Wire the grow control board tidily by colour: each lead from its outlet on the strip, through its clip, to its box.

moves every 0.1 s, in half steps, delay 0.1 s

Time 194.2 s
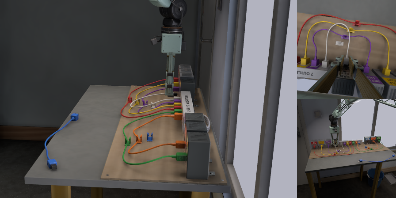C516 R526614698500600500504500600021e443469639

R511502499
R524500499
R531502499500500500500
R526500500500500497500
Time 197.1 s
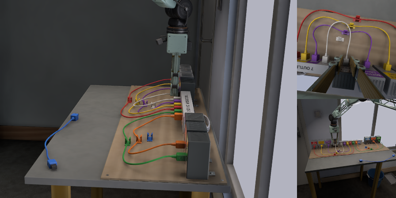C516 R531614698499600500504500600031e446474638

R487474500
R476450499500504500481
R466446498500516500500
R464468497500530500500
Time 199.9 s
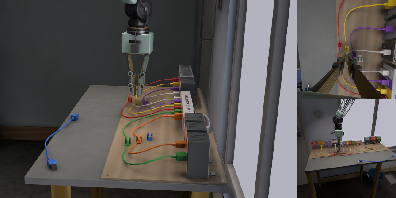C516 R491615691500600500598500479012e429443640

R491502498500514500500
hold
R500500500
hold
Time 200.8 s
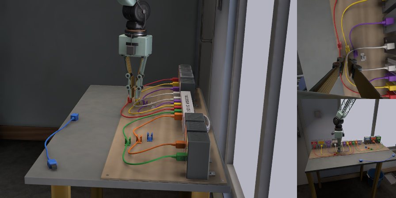C516 R489618691500600500595500468012e429445641

R500526500
R502520501
R502512501
hold
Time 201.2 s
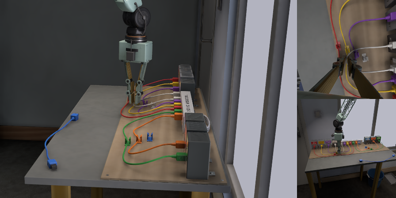C516 R489623691500600500594501465012e431449642

hold
R498500499500500500488
hold
hold
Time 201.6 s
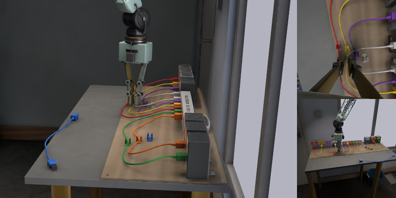C516 R489624691500600500594500465008e431449642

hold
hold
hold
hold
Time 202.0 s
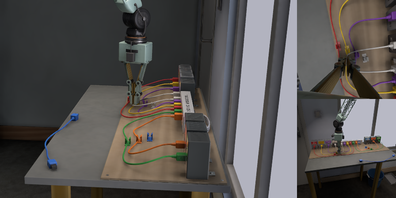C516 R489624691500600500594500465003e431449642

hold
R500474500
R502452497497500500500
R508446486486506504500
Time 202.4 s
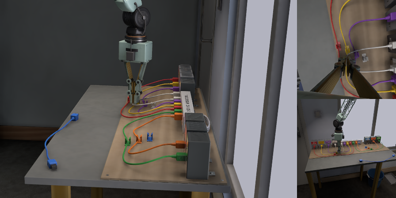C516 R489621691500600500594500465003e430448642

R518462474473512512500
R523478465465514515500
R525480461464516517500
R525482461465516515500
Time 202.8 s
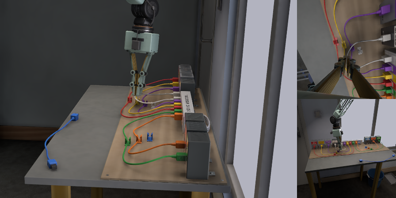C516 R492613685491598484591501458003e431450643

R533486465465512515500
R557494476471494510500
R576508491482478506500
R564528500492476501500
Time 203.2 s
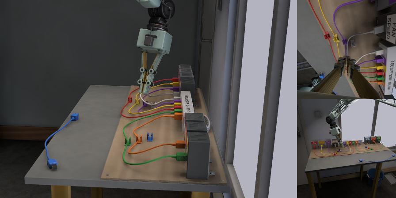C516 R502610680482592466590501456003e438467646

R538542500497484498500
R514532501
hold
hold
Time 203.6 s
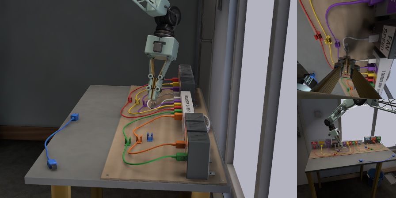C516 R508616680485591462594501465003e441481648

hold
hold
R501502498
hold
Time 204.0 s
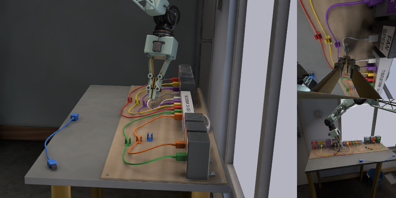C516 R508616680485591462594500465003e441480648

R504502498
hold
hold
hold
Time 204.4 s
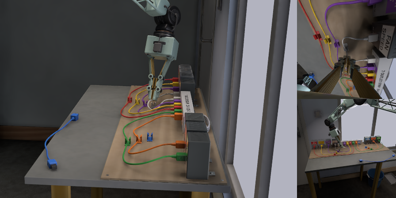C516 R509616680485591462594501465003e441481648

R506508499
R510514497
R510518497
R504516498
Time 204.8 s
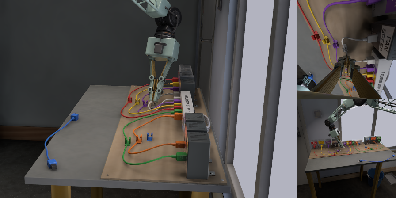C516 R510618679485591462594501465003e442482648

R500512500
R497508500
R494506501
R494508501
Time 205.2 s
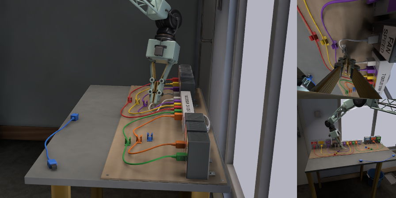C516 R510620679485591462594500465003e442484648

R497510500
R498514499
R500516500
R500514500
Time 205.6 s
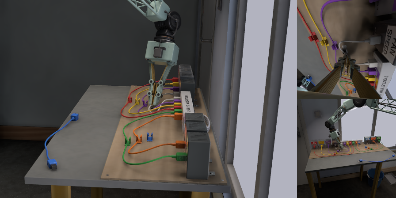C516 R509622679485591462594500465003e442485648

R500508500
R500504500
hold
hold
R502492501
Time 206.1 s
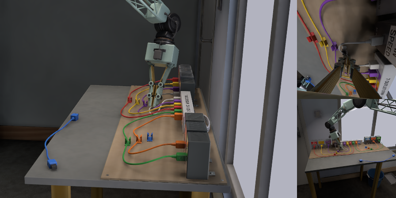C516 R509624679485591462594500465003e442486648

R502484501
R502472501
R502466501
R502464501
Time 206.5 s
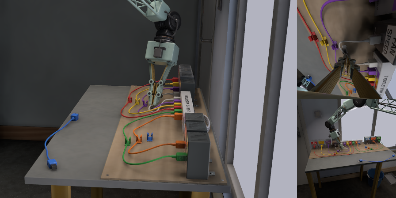C516 R510621679485591462594500465003e442484648

R501470498
R503482500
hold
hold
